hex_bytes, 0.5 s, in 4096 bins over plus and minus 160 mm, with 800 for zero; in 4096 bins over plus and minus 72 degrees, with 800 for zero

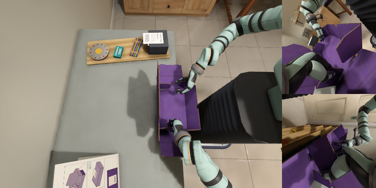R 191 677 280, -72 69 2, -3 0 -100, 32, tips 12 17 105, 18 62 105, 4 61 105. L 142 679 70, -28 96 1, -3 0 -100, 0, tips 14 -33 103, 17 -43 105, 4 -43 104. Base. Camera 1533, 0 94 33, 100 0 0

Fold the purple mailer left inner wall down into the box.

8267FC979800800800B778018268057FC7CB7FE8007C67FE800800800800800800FF77EF80B80C800800800800800800800800800
